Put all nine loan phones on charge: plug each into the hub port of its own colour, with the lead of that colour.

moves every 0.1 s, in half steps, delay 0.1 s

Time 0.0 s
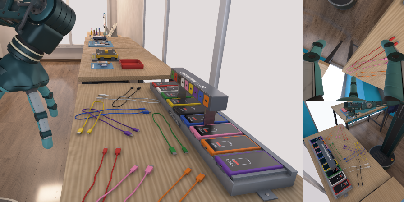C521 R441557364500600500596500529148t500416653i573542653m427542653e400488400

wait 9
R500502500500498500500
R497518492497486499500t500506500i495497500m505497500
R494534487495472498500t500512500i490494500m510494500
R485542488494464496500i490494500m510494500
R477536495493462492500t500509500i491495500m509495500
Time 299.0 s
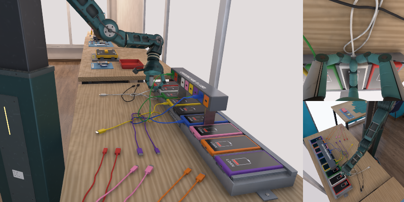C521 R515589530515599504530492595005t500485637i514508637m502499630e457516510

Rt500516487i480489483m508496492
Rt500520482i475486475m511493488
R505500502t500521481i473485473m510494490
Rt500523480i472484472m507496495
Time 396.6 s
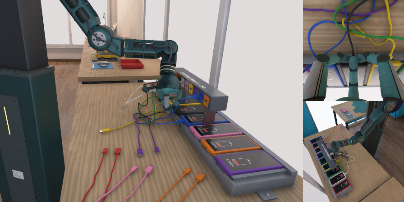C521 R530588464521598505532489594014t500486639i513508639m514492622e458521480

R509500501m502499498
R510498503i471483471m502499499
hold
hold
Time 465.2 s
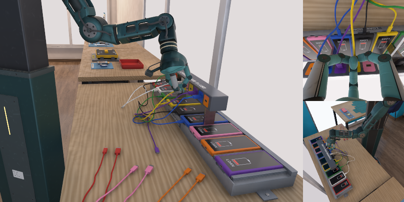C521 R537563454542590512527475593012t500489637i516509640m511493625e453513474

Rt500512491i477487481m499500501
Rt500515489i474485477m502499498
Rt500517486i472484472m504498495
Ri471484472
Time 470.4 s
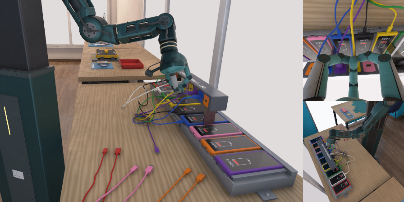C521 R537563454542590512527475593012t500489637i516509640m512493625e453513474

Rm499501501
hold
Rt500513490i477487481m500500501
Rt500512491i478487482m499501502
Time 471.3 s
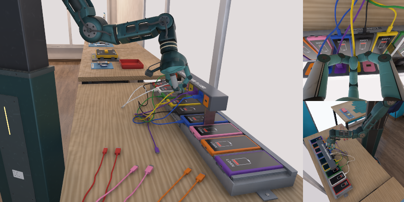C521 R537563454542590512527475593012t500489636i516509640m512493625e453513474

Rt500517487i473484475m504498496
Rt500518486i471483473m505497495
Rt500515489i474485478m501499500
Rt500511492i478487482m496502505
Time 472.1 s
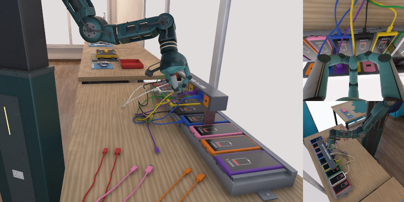C521 R537563454542590512527475593013t500490636i516509640m513493624e453513474

hold
hold
hold
hold
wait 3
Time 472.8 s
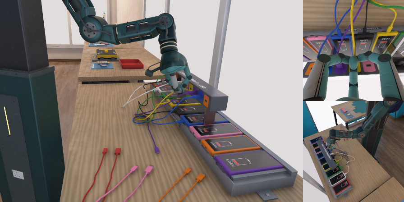C521 R537563454542590512527475593012t500489636i516509640m512493625e453513474

hold
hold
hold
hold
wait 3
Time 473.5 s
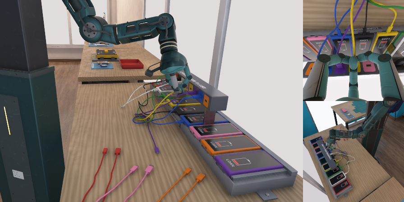C521 R537563454542590512527475593012t500489636i516509640m512493625e453513474

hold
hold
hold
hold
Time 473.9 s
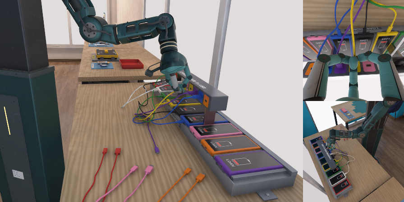C521 R537563454542590512527475593012t500489636i516509640m512493625e453513474

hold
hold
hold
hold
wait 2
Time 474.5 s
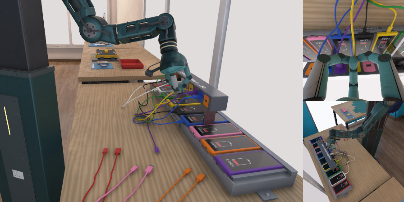C521 R537563454542590512527475593012t500489636i516509640m512493625e453513474

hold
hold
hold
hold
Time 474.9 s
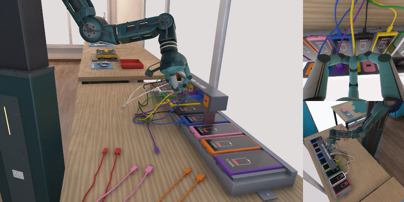C521 R537563454542590512527475593012t500489636i516509640m512493625e453513474

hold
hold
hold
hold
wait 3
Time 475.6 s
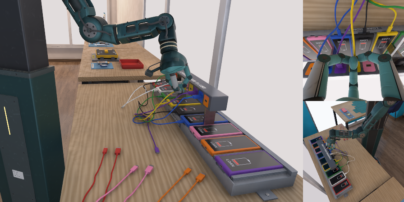C521 R537563454542590512527475593012t500489636i516509640m512493625e453513474

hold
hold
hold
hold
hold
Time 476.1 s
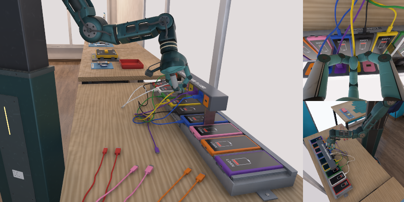C521 R537563454542590512527475593012t500489637i516509640m512493625e453513474

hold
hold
Rt500513491i476486479m501500500
R502502499503498503500t500516488i472484474m504498496
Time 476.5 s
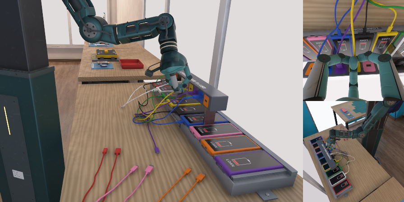C521 R537563454542590512527475593012t500489637i516509640m512493625e453513474

R506506500509496507500t500516487
R510506499510496511500t500513491i476486480m499500501
R511504500t500511492i478487482m496502504
R509502501503498501500
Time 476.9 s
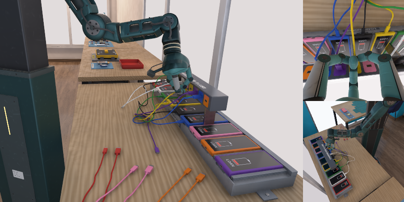C521 R539564454536591518527471592013t500490636i516509640m513492623e457510472

R507500502t500514490i475485478m499500501
R507500502t500516488i472484475m502499498
R507500502500500500500t500518485i470483470m505497495
R507500502t500520483i468481466m506497493
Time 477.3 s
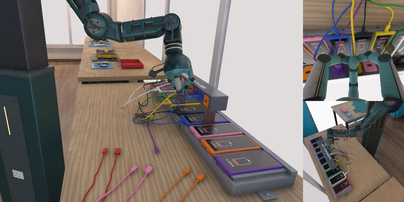C521 R539564455537591518526471592013t500490636i516509640m514492622e458509472

Rt500521481i466480463m507496492
R506500500t500522481i465480461
R506500500t500521482m503498498
R507500502m501500501
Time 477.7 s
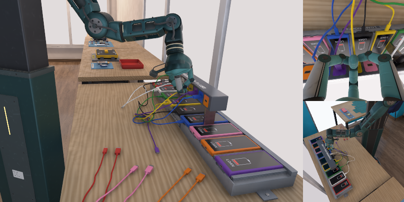C521 R540564455536591518527471592017t500492634i516510640m520489616e459509472

hold
R507500502
R510500503
hold
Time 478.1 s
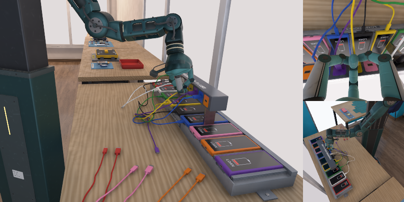C521 R540564455536591518527471592017t500492634i516510640m520488617e459509472

hold
R507500502t500520483i465480462
R504500501t500519485i466481465m498501502
R504502501502498499500t500518485i467481466m498501503
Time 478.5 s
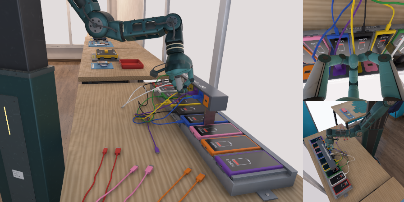C521 R540564455537591518527471592017t500492634i516510640m520489617e459509472

R503502501504500499500t500518486i468481467m497502503
R503502501506500498500t500517486i468481468
R503502501506500498500
Ri468482469m498501504
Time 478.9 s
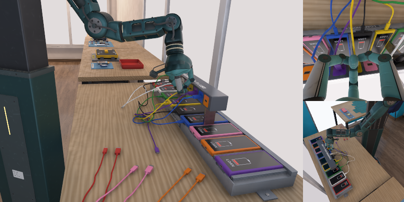C521 R540564455538590521526468591016t500491635i517510640m518489618e459509472

hold
hold
R503502501504500501500
R502502499507500502500
R502504499509500501500t500516487i469482470m498501502
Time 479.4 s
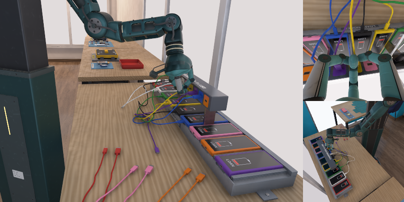C521 R540564455537590522527467590016t500491635i517510640m518489619e459509471

R502504499509502501500
R502506499
R503506497
R504506499503500501500
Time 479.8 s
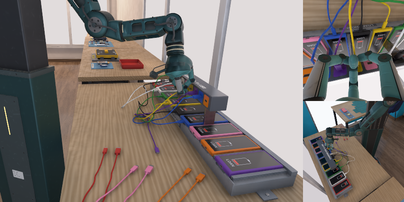C521 R540564455537589526527463589016t500491635i517510640m518489618e460508470

R504506499
hold
R504506501
R507506502
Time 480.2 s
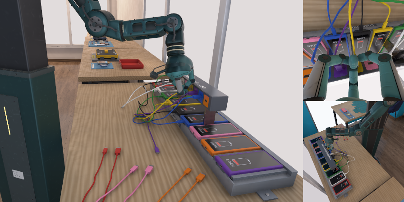C521 R540564455537589526528463589016t500491635i517510640m518489618e460508470

R507504502
hold
hold
R507504502
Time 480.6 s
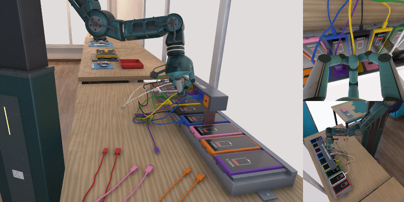C521 R540564455536590526528463589016t500491635i517510640m518490619e460508470

hold
hold
R507502502501500497500
R510500503501500496500
R510498503500502494500
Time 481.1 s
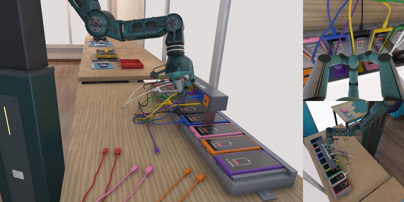C521 R540564455537589525528463589016t500491635i517510640m518490619e460508470

R511496502500502494500
hold
hold
hold
R511498502499500498500
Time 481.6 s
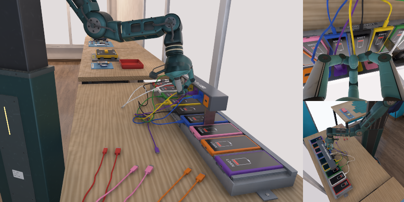C521 R540563455539589525528463589016t500491635i517510640m518490619e459509470

R511496502
R511494502
hold
hold
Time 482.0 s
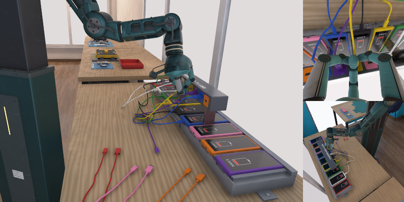C521 R540563455539589524528463589016t500491635i517510640m518490619e458509470

R511496502
hold
hold
R504498501
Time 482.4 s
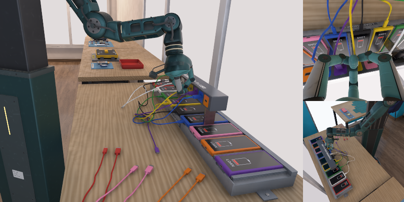C521 R540563455539589524528463589016t500491635i517510640m518490619e458509470

R500498500
R496502499502498506500
R495502498505498513500
R495502498508500518500t500513490i472484475m495503505
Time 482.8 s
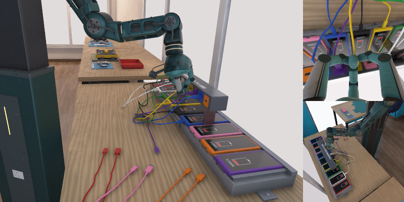C521 R540563455536590526528463589016t500491635i517510640m518490619e459508470

R497502499508500518500t500510493i476486481m492505509
R499500498505498513500t500507495i480489485m489506511
R502500499503498508500t500507495
R503502501501500504500t500508495m494504507
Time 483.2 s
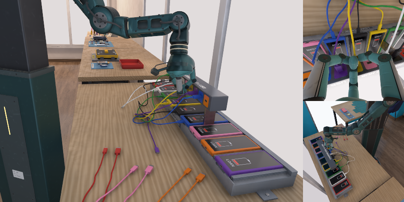C521 R539563455527591530531462587013t500490636i517510641m512493624e465504468

R503502501
Rt500511493i478487482m497501504
Rt500513491i475486479m499500501
Rt500514489i473485476m501499499
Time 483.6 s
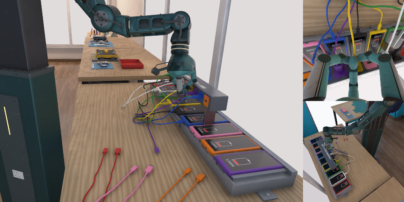C521 R540563455527592530532462587012t500490636i517510641m512493624e466503468

Rt500516488i471483473m503498498
Rt500518485i469482468m505497495
R500502500501500496500m504498496
R498500501499500492500t500516487i470483471m502499499
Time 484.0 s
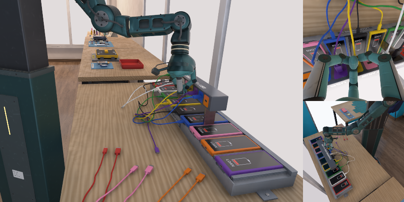C521 R540563455528591530532462587014t500491635i517510641m516491620e465504468

R498502501499500492500t500516487
R501502502500500494500t500517487i469482469
R503502501501500496500t500514489i472484474m498501503
Rt500511492i476486480m494503506
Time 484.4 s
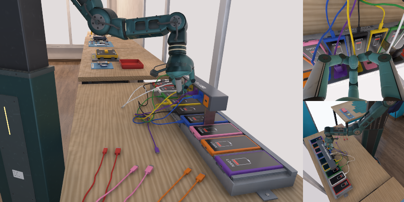C521 R540563455532590529530461587015t500491635i517510641m516491621e462506469

Rt500510493i477487482m494504507
Ri476486481m495503506
Rt500513490i473484476m499501502
R500502500t500515488i471483473m501499499
R502504499500500500500t500517486i469482470m503498497
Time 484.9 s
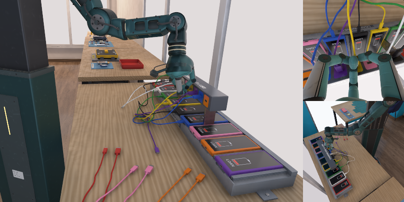C521 R540564455532590529530461587014t500491636i517510641m515492622e462506469

Ri468482468
R504502501
hold
R504502501
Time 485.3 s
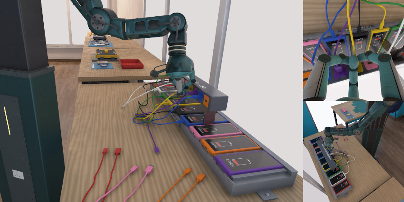C521 R540564455532590529530461587015t500491635i517510641m516491620e462506469

R507500502
hold
R509500501
R510500503
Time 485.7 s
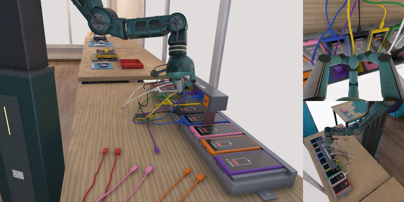C521 R540564455532590529530461587015t500491635i517510641m516490620e463505469

R510498503
hold
hold
hold
hold
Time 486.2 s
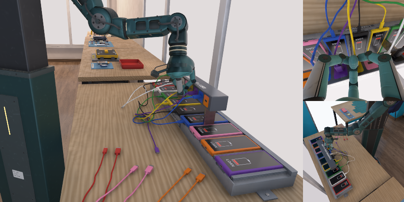C521 R540564455532590529531461587015t500491635i517510641m517490620e463505469

R510496503
R510496503499498498500
hold
R510496503
hold
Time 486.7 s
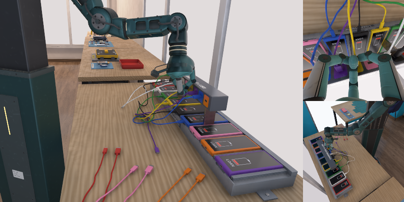C521 R540564455532590529530462587015t500491635i517510641m517490620e463505469

hold
R507496502
R507494502
hold
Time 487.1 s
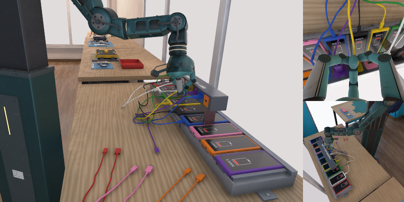C521 R540564455532590529530461587015t500491635i517510641m517490620e463505469

R507494502
hold
hold
R507494502502500499500
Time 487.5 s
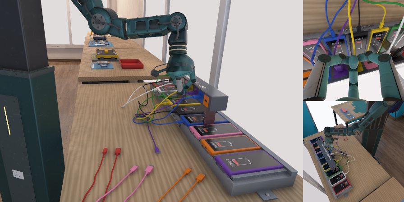C521 R540564455532590529530461587015t500491635i517510641m517490620e463505469

R509494501504500501500
R510496503506498500500
R510496503508498499500
hold
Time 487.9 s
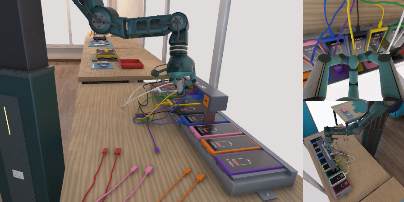C521 R540563455531589532531458586015t500491635i517510641m517490620e464504468

R511496502506500498500
hold
hold
hold
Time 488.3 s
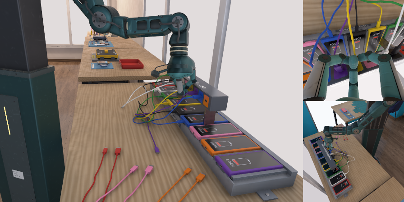C521 R540563455531589534531457585015t500491635i517510641m517490620e464504467

Rt500519484i466481464m502499498
R511496502502500495500t500521481i465480460m504498495
R511494502i464479459
R513494502504500492500
Rt500521481m501499500
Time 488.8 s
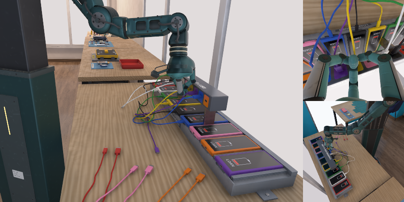C521 R540563455533588535531455584017t500491635i516509641m520489616e464505467

R514494504502500495500
R514492504502500495500
hold
hold
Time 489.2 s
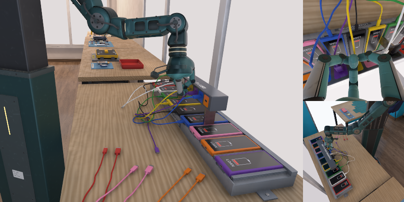C521 R541563455534587535531454583017t500491635i516509641m520488617e463505467

R514492504496500495500
R514492504494500494500
R514492504492500494500
R514490504492500494500
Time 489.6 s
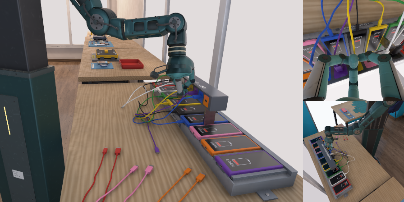C521 R541563455535588532530457585017t500491635i516509641m520488617e462506468

R514490504491498493500
R514490504491498493500
hold
hold
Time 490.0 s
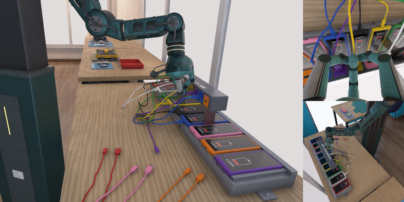C521 R541563455537589527529461587017t500491635i516509641m520488617e460508470

R514490504499502498500
R515490505499506498500
R513490506499508496500
R513492506499508496500
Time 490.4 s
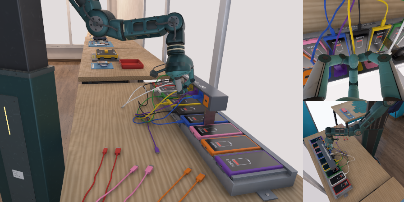C521 R540563455538589525533462586017t500491635i516509641m520488617e460508470

R515492505499508496500
R515492505501506496500
R514492504501504496500
R514492504
